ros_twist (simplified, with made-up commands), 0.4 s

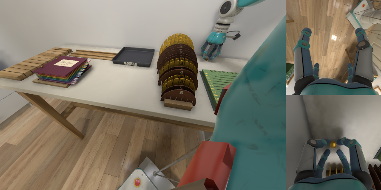R 257 -719 0, -1 0 -100, 21 98 0, 31, tips 0 -22 123, 21 0 123, 0 22 122, -21 0 122. L 343 467 347, 0 1 -100, 0 -100 -1, 126, tips 0 73 123, 73 0 123, 0 -73 123, -73 0 123. Base. Head -45 46. Camera 133 -57 248, 49 -49 -72, -71 -71 0

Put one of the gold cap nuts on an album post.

right_twist: {linear: {x: 0.000, y: -0.001, z: -0.003}, angular: {x: 0.00, y: 0.00, z: 0.01}}
right_gripper: {position: 0.029}
right_thumb: {thumb_x: 0.000, thumb_y: -0.009, thumb_z: 0.005}
right_index: {index_x: 0.021, index_y: 0.000, index_z: 0.009}
right_middle: {middle_x: 0.000, middle_y: 0.019, middle_z: 0.009}
right_ring: {ring_x: -0.022, ring_y: 0.000, ring_z: 0.009}
left_twist: {linear: {x: 0.000, y: 0.000, z: 0.000}, angular: {x: 0.00, y: 0.00, z: 0.00}}
left_gripper: {position: 0.126}
left_thumb: {thumb_x: 0.000, thumb_y: 0.000, thumb_z: 0.000}
left_index: {index_x: 0.000, index_y: 0.000, index_z: 0.000}
left_middle: {middle_x: 0.000, middle_y: 0.000, middle_z: 0.000}
left_ring: {ring_x: 0.000, ring_y: 0.000, ring_z: 0.000}
cmd_vel: {linear: {x: 0.000, y: 0.000}, angular: {z: 0.000}}
head: {pan: 0.00, tilt: 0.00}
